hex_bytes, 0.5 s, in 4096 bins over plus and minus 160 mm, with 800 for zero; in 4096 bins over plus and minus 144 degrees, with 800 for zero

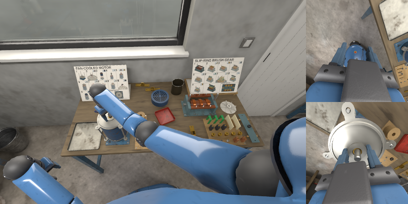R -259 694 422, 0 100 0, 67 0 74, 52. L -498 729 124, -14 98 10, 58 0 81, 58. Base. Head -13 53. Camera 953, 0 80 60, 100 0 0

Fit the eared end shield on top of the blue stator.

7F98098538017FE80051E800800800800800800635800800800800800
